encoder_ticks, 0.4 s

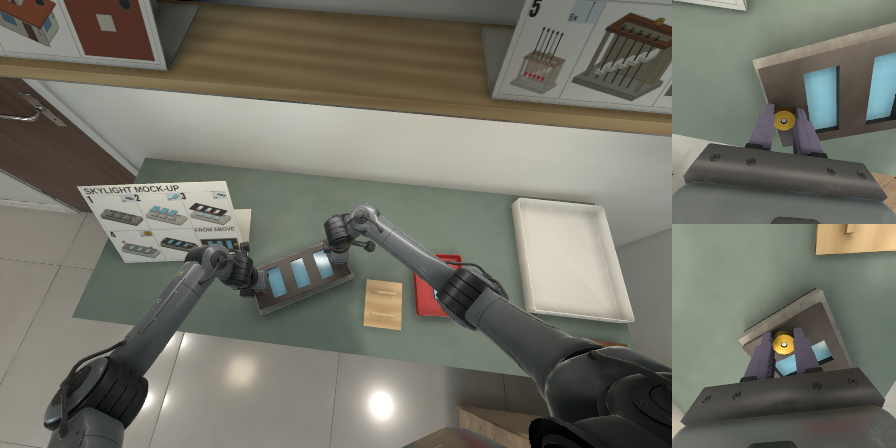R joints 25 10 -33 59 -58 -65 13, 467 -128 80, 0 -1 -100, -94 33 0, 28. L joints 44 20 -74 60 -63 -35 -88, 463 142 80, 0 0 -100, -39 -92 0, 28. Torso joints 666. Base. Camera 215 -21 975, 37 -14 -92, -36 -93 0
2332,2164,1672,2723,1385,1310,2192,28,2546,2273,1207,2729,1335,1654,1050,28,666,0,0,2048

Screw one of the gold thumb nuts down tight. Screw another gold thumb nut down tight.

2246,2107,1811,2776,1542,1205,2490,19,2616,2279,1062,2747,1366,1748,599,19,666,0,0,2048
